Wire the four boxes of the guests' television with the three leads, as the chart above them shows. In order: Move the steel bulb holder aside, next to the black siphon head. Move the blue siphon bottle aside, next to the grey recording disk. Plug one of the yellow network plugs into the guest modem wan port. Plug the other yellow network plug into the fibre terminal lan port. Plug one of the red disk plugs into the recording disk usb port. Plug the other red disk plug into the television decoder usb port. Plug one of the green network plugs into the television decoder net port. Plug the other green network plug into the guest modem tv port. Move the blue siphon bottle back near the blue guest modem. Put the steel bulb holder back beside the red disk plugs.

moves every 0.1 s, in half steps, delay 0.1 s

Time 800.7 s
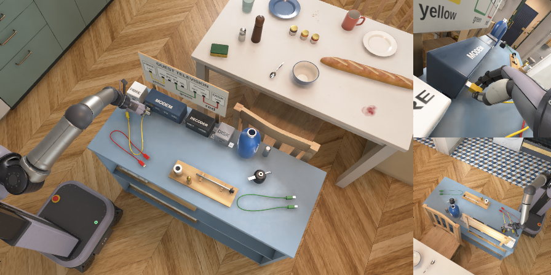C565 R432827435524594525587491451010t511528604i520551605m503551604r492537547e392740379

R502500516
R502500518
R500502520
R499500522
R497502525
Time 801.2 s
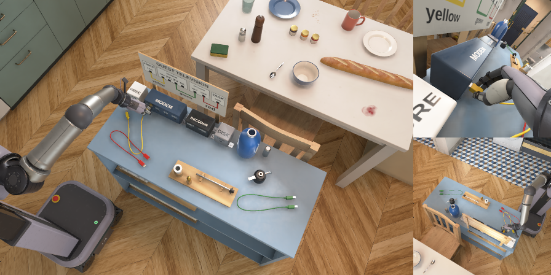C565 R432827437525594525586490450010t510529604i517551605m503551604r492537547e392742380

R497502527
R497500527
R501500526t508536479i499480492m501483492
R502498522
R504498516
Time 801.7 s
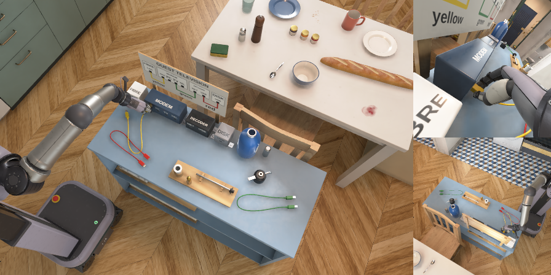C565 R433827439525594524586490450010t509530604i515552605m507552605r492537547e391743382

hold
hold
hold
R498500504
R497500494t508528486i502483493m498486493
